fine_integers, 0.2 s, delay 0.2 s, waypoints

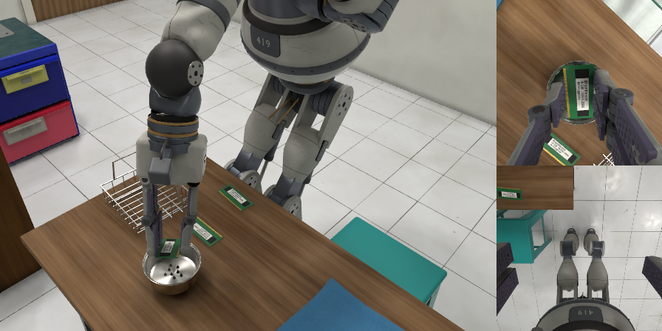R 343 19 316, 0 0 -100, 0 -100 0, 120. L 581 285 96, 28 19 -94, 67 -74 5, 29. Camera 800 634 553, -57 -53 -63, -70 71 3
34262,1900,31602,31411,-1,36,11997,58090,28501,9571,-28214,-10904,-5046,2876

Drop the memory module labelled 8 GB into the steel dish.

34276,1908,31583,31413,1,27,12000,58088,28508,7571,-28210,-10909,-5017,2364
